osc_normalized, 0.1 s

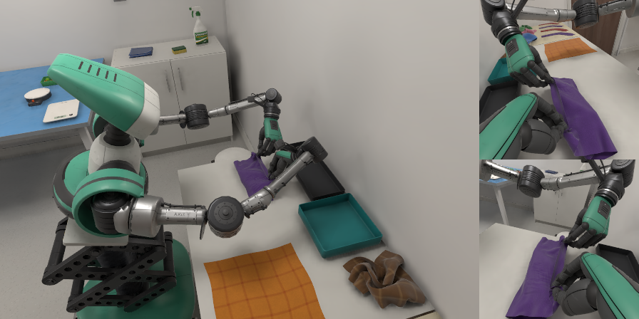R 597 -72 78, -46 0 -89, 9 100 -4, 0, tips 15 46 121, 20 57 126, 3 53 124, -13 50 122, -27 51 110. L 595 80 75, -46 -1 -89, -10 99 4, 0, tips 15 -52 119, 21 -55 125, 4 -51 123, -13 -51 122, -27 -53 110. Base. Camera 333 -831 802, 15 77 -63, 97 -24 -5

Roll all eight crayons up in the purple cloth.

[0.015, -0.001, -0.033, -0.011, 0.032, -0.002, 1.00, 0.000, 0.000, 0.000, 0.000, 0.000, 0.000, 0.000, 0.000, 0.000, 0.000, 0.000, 0.000, 0.000, 0.000, 0.000, 0.022, -0.001, -0.035, -0.003, 0.029, 0.000, 1.00, 0.000, 0.000, 0.000, 0.000, 0.000, 0.000, 0.000, 0.000, 0.000, 0.000, 0.000, 0.000, 0.000, 0.000, 0.000, 0.000, 0.000, 0.000]
